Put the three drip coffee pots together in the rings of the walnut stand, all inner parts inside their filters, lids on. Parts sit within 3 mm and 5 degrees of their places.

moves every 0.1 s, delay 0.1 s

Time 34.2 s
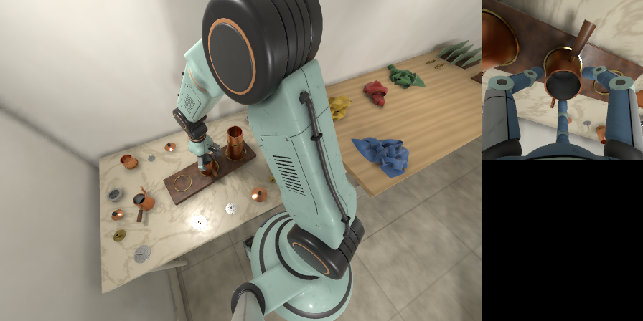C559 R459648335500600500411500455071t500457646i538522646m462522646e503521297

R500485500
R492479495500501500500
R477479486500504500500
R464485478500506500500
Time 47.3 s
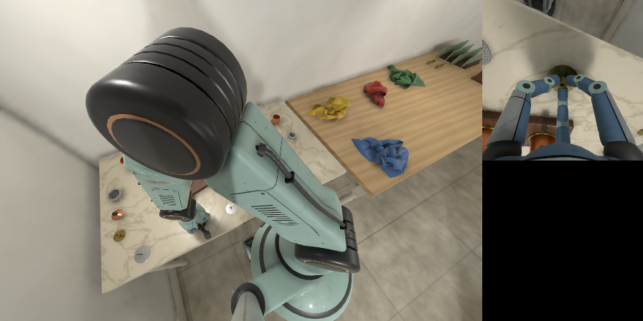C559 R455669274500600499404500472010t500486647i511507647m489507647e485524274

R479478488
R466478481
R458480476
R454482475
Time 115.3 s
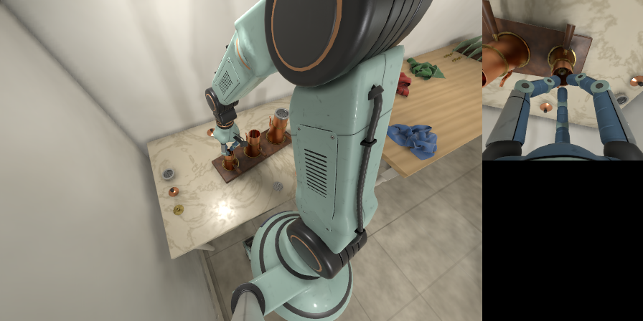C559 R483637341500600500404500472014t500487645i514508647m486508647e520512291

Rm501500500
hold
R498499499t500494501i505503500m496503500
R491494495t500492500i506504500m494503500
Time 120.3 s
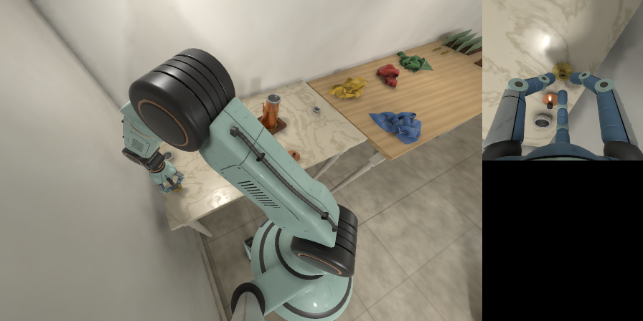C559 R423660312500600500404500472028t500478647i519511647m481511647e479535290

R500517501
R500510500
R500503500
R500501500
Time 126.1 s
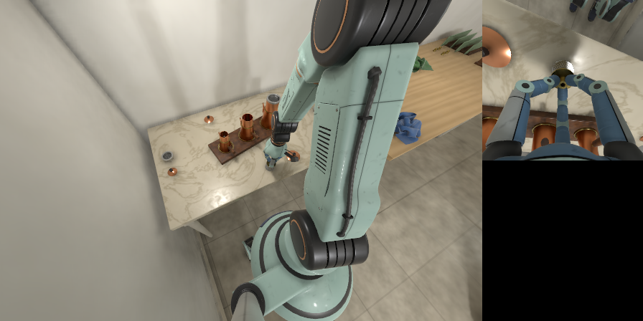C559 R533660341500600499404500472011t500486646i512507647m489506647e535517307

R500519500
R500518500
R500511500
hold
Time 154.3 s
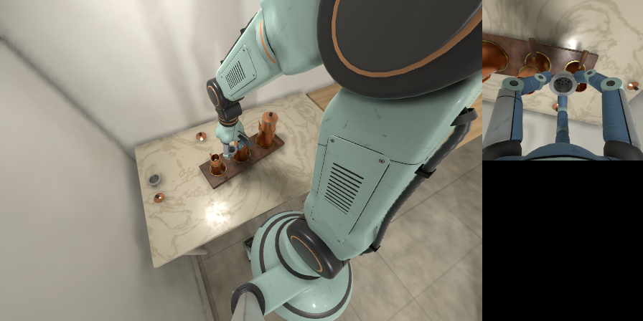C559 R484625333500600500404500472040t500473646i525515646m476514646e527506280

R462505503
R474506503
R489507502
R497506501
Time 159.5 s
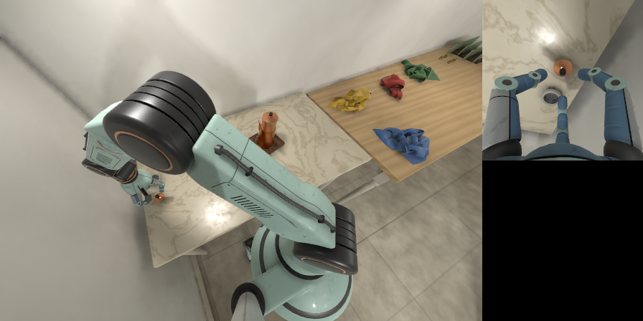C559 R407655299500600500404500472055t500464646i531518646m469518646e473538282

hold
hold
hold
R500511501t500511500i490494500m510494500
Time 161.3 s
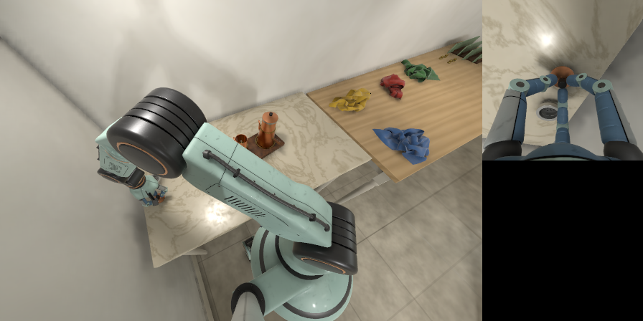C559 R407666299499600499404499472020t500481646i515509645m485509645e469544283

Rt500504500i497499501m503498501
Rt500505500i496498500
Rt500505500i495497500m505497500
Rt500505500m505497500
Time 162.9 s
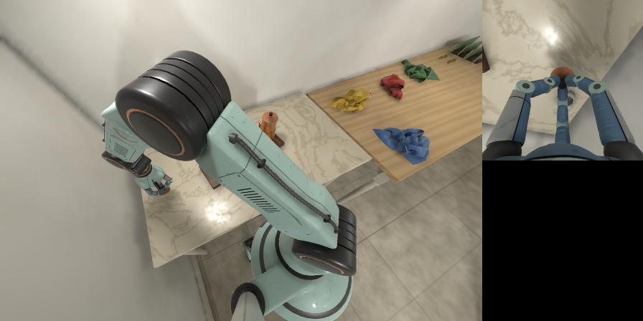C559 R418652306499600500404499472009t500487646i511507647m489506646e479533285

R540471522
R541471523
R542473523
R542474523
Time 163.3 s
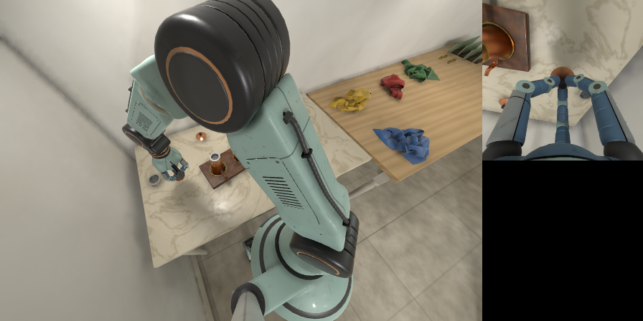C559 R436639316499600500404499472009t500487646i511507647m489506646e494521286

R541475523
R542476523
R543477523
R542479523
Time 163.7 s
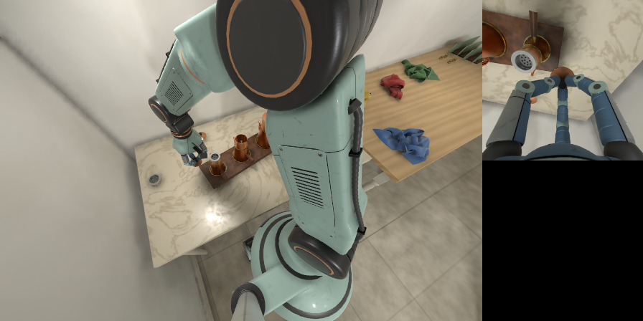C559 R455629326499600500404499472009t500487646i511507647m489506646e509513286

R536486520
R528493516
R516500510
R505505503
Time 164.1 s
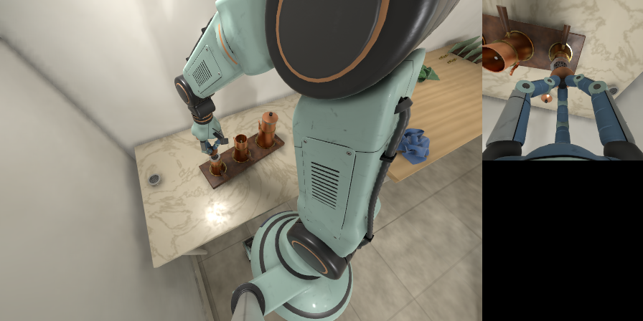C559 R468623334499600500404499472009t500487646i511507647m489506646e518509284

R500505500
R499503500
hold
hold
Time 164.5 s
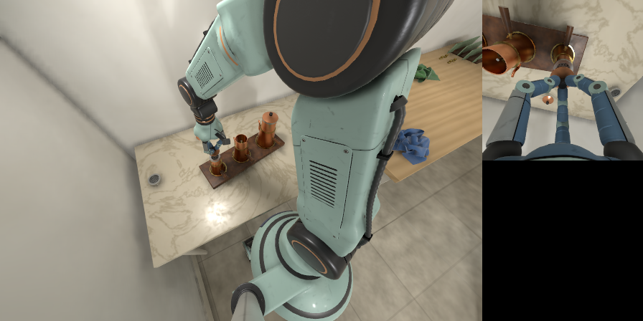C559 R469625335500600500404500472009t500487646i511507647m489506646e518510285

Ri490493494
hold
hold
R499507499
R499513499
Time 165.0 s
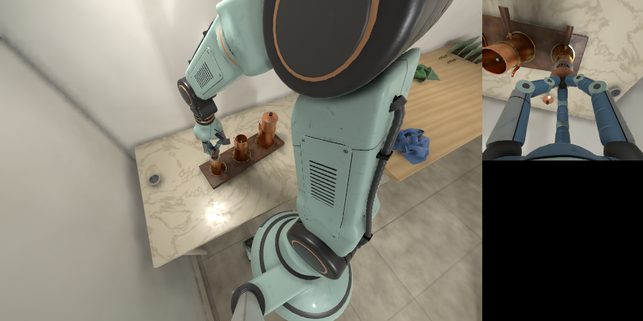C559 R469626335500600500404499472009t500487646i511506647m489506646e518510285

R499514499
R500512499
R501510499
R500508500
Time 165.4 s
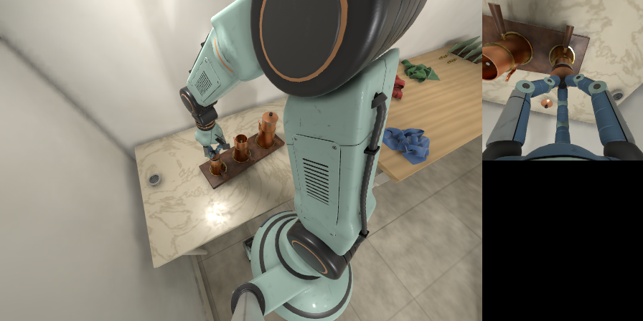C559 R469631334500600500404500472009t500487646i511506647m489506646e516511287

R500507500
R500507500
hold
R500501500
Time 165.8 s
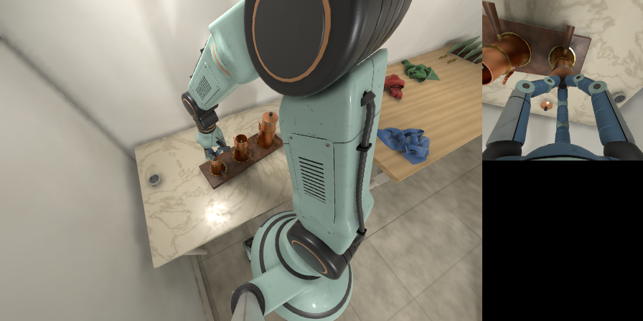C559 R469634334500600500404500472009t500487646i511506647m489506646e515512289

hold
hold
Rt500504498i495496497m505497497
Rt500499500i499500500m501500500
Rt500498500i502501500m498501500
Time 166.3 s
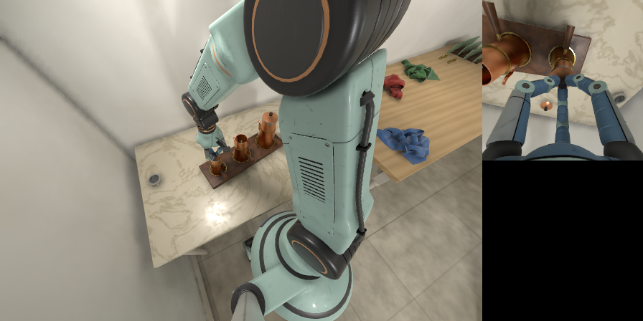C559 R469635334500600500404500472010t500486646i511506647m489506646e514512289

Rt500496500i503502500m496502500
Rt500490500i510506500m491505500
Rt500479500i519511500m481511500
Rt500476500i522513500m478513500
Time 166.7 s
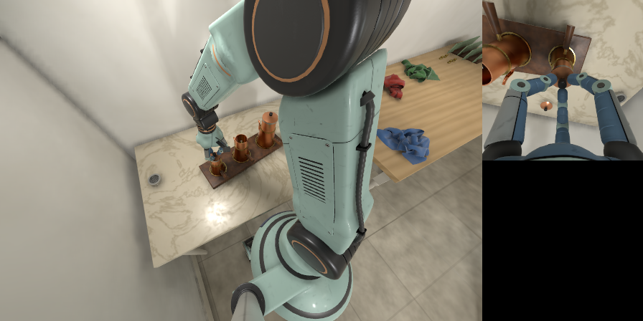C559 R469635334500600500404500472025t500478647i518510647m483510647e514512289

hold
hold
hold
hold
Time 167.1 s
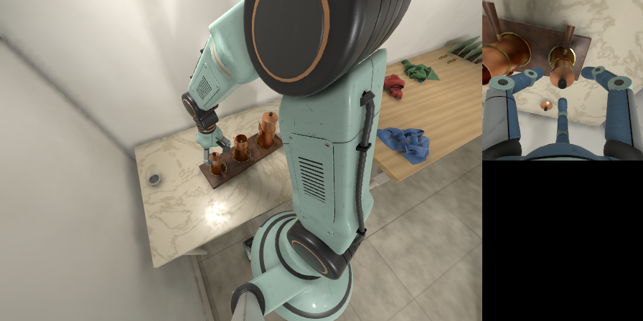C559 R469635334500600500404500472068t500458647i536521647m464521647e514512289

hold
R500495500
R501485500
R493479499
R478477496
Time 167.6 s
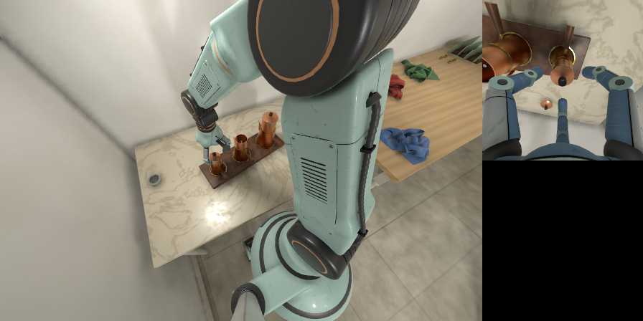C559 R469633334500600500404500472070t500457647i537522647m463521647e516511287

R464484493
R454495492
R450504491
R450510491
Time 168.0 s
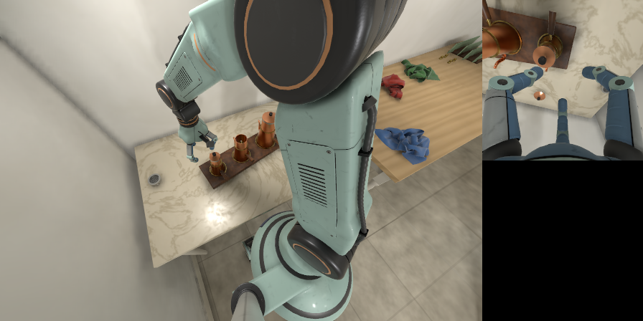C559 R455625332500600500404500472070t500457647i537522647m463521647e511513287

R450514491
R452517491
R453519491
R453522492
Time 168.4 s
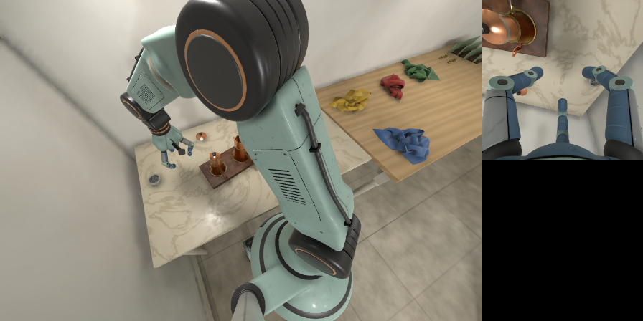C559 R433630327500600500404500472070t500457647i537522647m463522647e496521289

R455524493
R457527492
R458530492
R460532493
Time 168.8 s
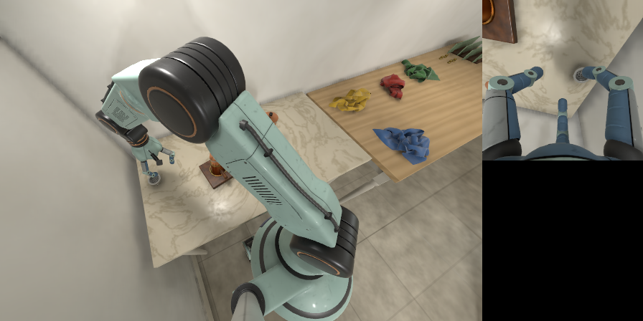C559 R416639324500600500404500472070t500457647i537522647m463522647e481534291

R467530494
R474527496
R483521498
R493516499
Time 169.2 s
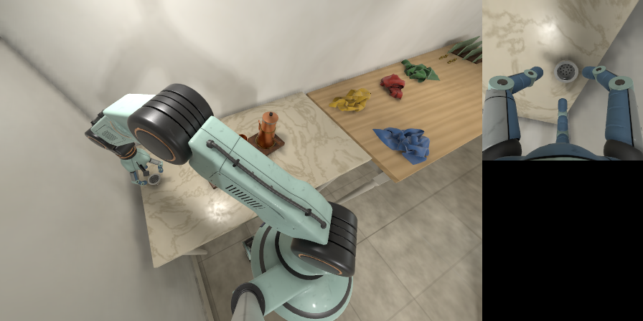C559 R398654320500600499404500472070t500457647i537522647m463522647e469550291

R499509500
R501503500
hold
R500500500
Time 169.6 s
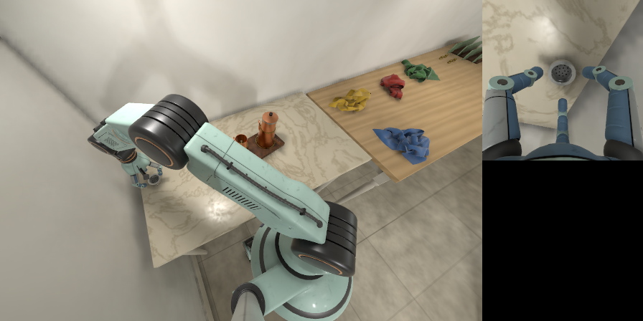C559 R397658320500600500404500472070t500457647i537522647m463522647e467553292

hold
R500506501
R500517502
R500524502
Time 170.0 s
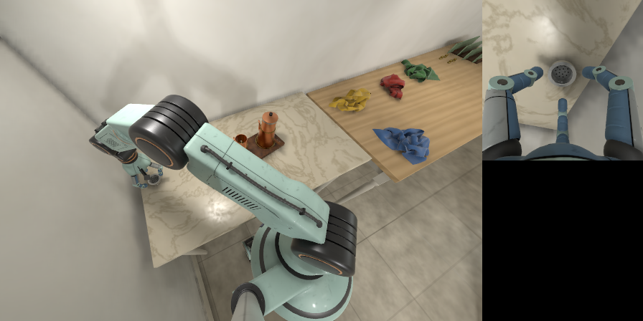C559 R396661320499600500404499472070t500457647i537522647m463522647e467554292

R500523501
R500517500
hold
hold
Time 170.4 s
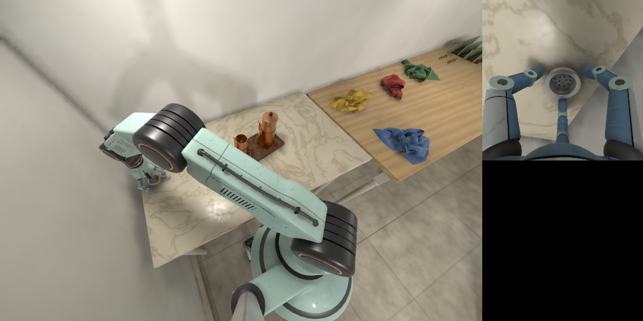C559 R397669320500600500404499472070t500457647i537522647m463522647e465559293

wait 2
Rt500505500i496497500m504498500
hold
Rt500505500i495497500m504497500
Rt500505500i495498500m504497500
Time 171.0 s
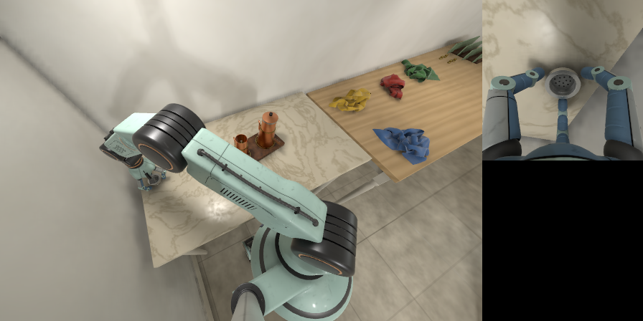C559 R397669320499600500404499472064t500461647i535520647m465520647e465559293

Rt500505500i495498500m504497500
Rt500505500i495497500m504498500
Rt500501500i499499500m501500500
Rt500504499i494496498m506497499
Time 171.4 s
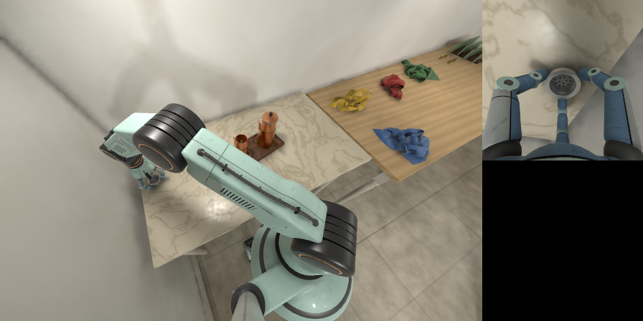C559 R397669320499600500404499472055t500465647i531518647m468518647e465559293

Rt500509497i488493496m511493496
Rt500512496i485491494m515491495
R503494502
R508483505i486492495
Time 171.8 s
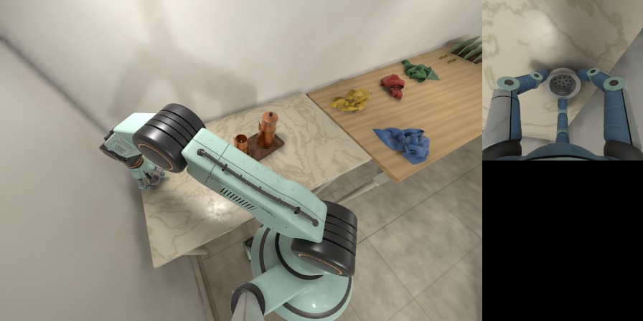C559 R397669320499600500404499472052t500467646i530517646m470517646e465559293

R517474511
R528470517
R535469521
R539470523
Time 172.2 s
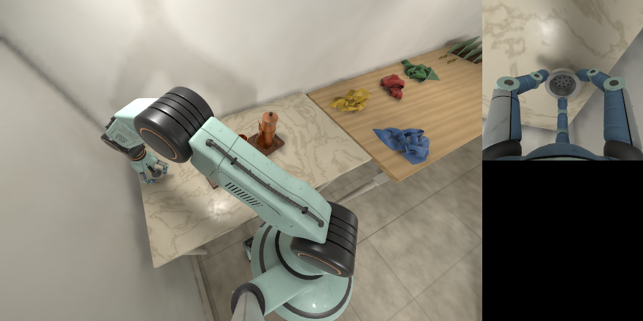C559 R404659325499600500404499472052t500467646i529517646m470517646e471549295

R541472523
R541473522
R542473521
R543475519
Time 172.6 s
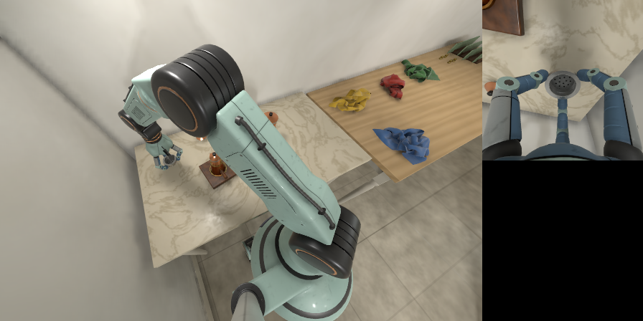C559 R421646335499600500404499472052t500467646i529517646m470517646e484535298

R545476518
R545477517
R546477516
R547479515
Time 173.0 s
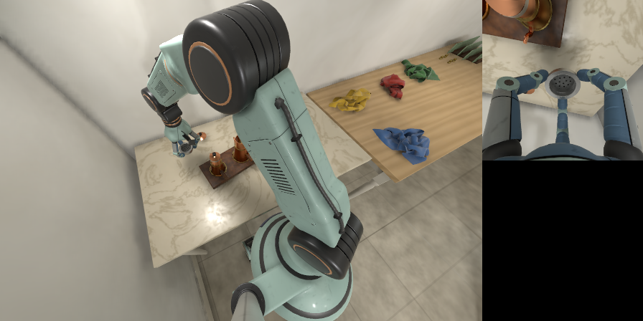C559 R441636344499600500404499472052t500467646i529517646m470517646e498525298

R548480514
R548482512
R549483511
R551485510
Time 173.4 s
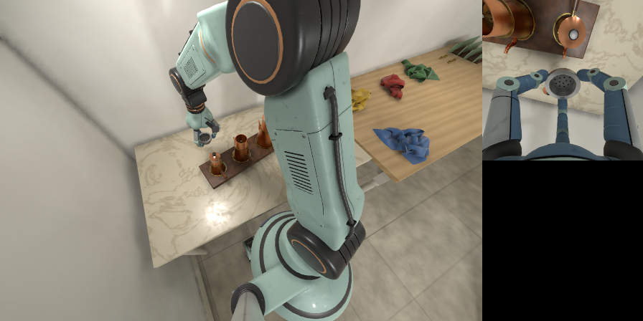C559 R462627350499600500404499472052t500467646i529517646m470517646e511517295

R551488508
R551491507
R546495505
R538499503
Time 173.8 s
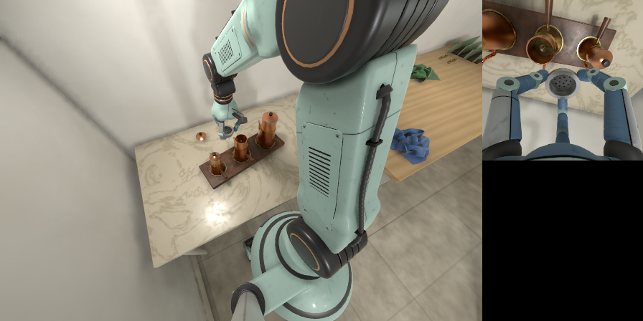C559 R485621354499600500404499472052t500467646i529517646m470517646e523511291

R526503502
R511506501
R502506500
R500504500
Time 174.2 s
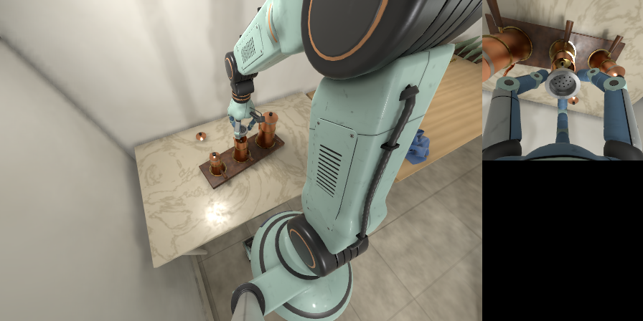C559 R496622355499600500404499472052t500467646i529517646m470517646e527510290

hold
hold
hold
hold
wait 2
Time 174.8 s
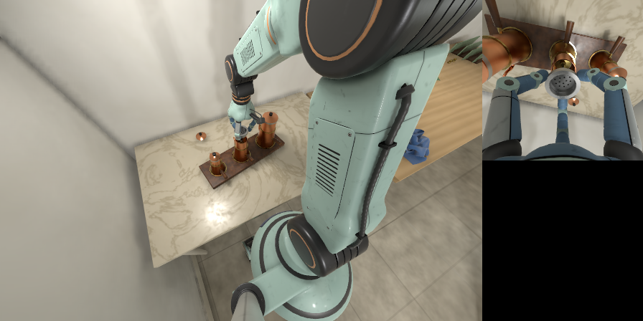C559 R497623355500600500404500472052t500467646i529517646m470517646e527510291

R500506499
R500513498
R500514498i486493496m513491495
R500511499
